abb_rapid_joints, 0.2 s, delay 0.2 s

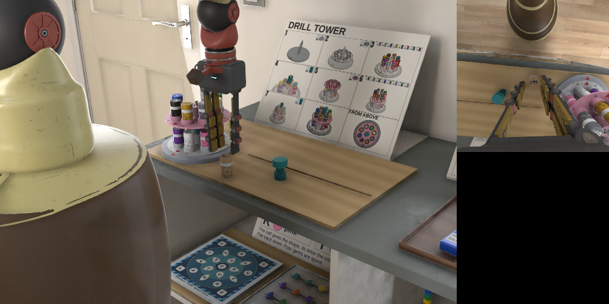R joints -8 9 45 103 -1 23 0, 473 63 92, 0 0 -100, -15 99 0, 36. Torso joints 305. Base. Camera -297 -745 550, 64 66 -40, 71 -71 -5
MoveAbsJ [-8.1,9.2,45.0,102.6,-0.5,23.1,-0.1], vmax, fine, tool0;
g_MoveTo 35.7;
Set_torso [305.0];
Set_base [0.0,0.0,0.0];

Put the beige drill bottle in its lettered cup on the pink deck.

MoveAbsJ [-8.5,10.9,45.8,101.6,-0.5,21.5,0.3], vmax, fine, tool0;
